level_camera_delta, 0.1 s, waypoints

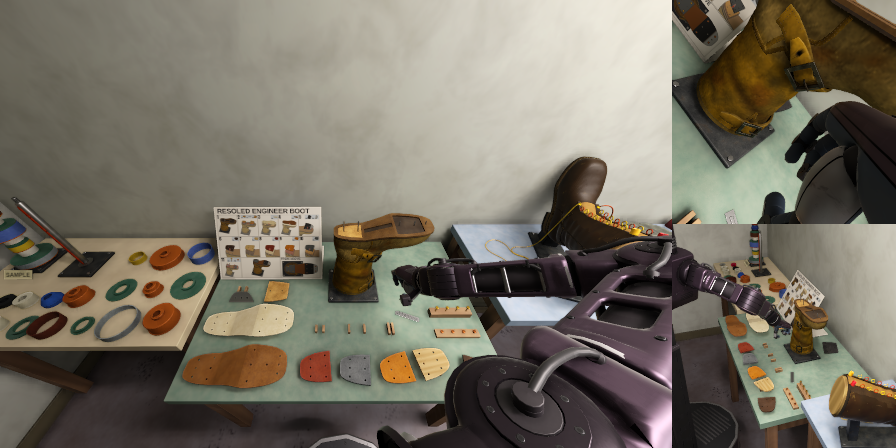R 179 552 353, 0 100 0, -29 0 96, 16, tips 14 19 91, 14 60 91, 5 36 63, -9 34 56, -18 33 50. Base. Camera 754, 0 65 76, 100 0 0

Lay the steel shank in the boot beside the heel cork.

R523547500500529500499t500500500i500500501m500500500r500500500l501500500 B500500500
